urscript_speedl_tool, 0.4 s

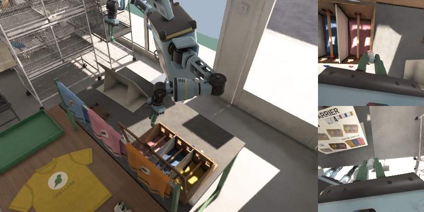R -369 879 1636, -16 96 -21, -79 0 62, 21. L -34 1021 888, -21 97 -14, -60 -1 80, 21. Base. Camera 1242, 0 72 70, 100 0 0

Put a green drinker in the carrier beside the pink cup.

speedl(in_tool([0.000, 0.000, 0.000, 0.00, 0.00, 0.00]), a=5) # right
rq_move(216) # right
speedl(in_tool([-0.131, -0.152, -0.031, 0.04, 0.01, -0.19]), a=5) # left
rq_move(216) # left
set_base([0.000, 0.000, 0.000])
